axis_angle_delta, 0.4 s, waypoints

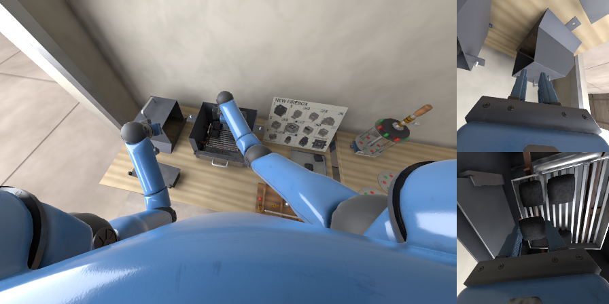R 677 -33 193, 20 -6 -98, -94 26 -21, 48. L 555 316 316, 63 11 -77, -17 99 0, 26. Base. Camera 95 -4 905, 48 -3 -88, -6 -100 0

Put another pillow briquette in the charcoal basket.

right position: 0.0 0.1 -1.0; rotation: 0.28 -0.87 0.40 0.2; gripper: 4.4
left position: 0.0 0.0 0.0
base: 0.0 0.0 0.0
